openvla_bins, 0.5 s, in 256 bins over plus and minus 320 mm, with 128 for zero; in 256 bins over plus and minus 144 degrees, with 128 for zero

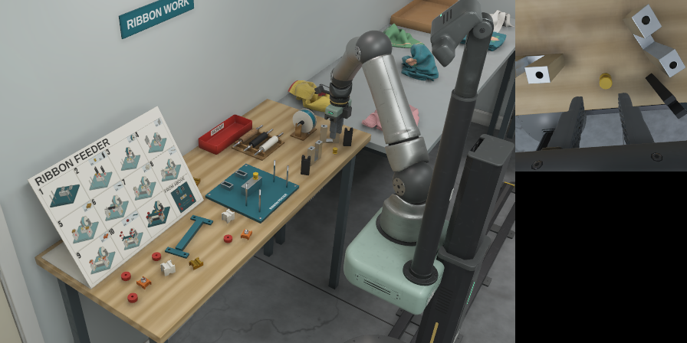R 283 -141 2067, -1 82 58, 58 -47 67, 34. Base. Camera 1174, 1 -81 -58

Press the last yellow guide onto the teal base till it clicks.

130 141 140 128 128 128 80 128 128 128
